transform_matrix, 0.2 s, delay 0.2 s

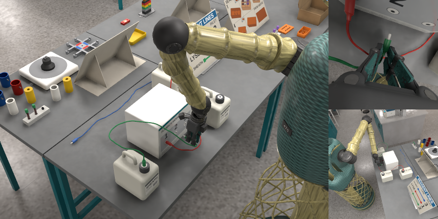R 408 -359 82, 8 -10 -99, -80 -60 0, 14. Base. Camera 849 807 1396, -19 -72 -67, -97 26 0
matrix: 0.600 -0.797 0.078 0.408 -0.790 -0.605 -0.101 -0.359 0.127 -0.001 -0.992 0.082; gripper: 0.014
base: 0.000 0.000 0.000

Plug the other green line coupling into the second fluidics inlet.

matrix: 0.599 -0.797 0.078 0.408 -0.790 -0.604 -0.103 -0.358 0.129 0.000 -0.992 0.083; gripper: 0.007
